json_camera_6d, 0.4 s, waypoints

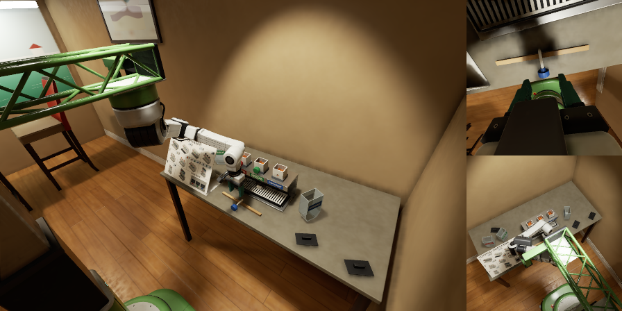R 17 188 1095, 8 83 55, 76 31 -58, 57. Base. Camera 890, -8 -83 -55
{"arm": {"position": [0.017, 0.188, 1.095], "rotation": [0.648, -0.468, 0.601, 0.757, 0.309, -0.576], "gripper": 0.057}, "base": [0.000, 0.000, 0.000]}

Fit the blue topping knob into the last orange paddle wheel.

{"arm": {"position": [-0.001, 0.240, 1.109], "rotation": [0.655, -0.461, 0.599, 0.752, 0.316, -0.579], "gripper": 0.057}, "base": [0.000, 0.000, 0.000]}
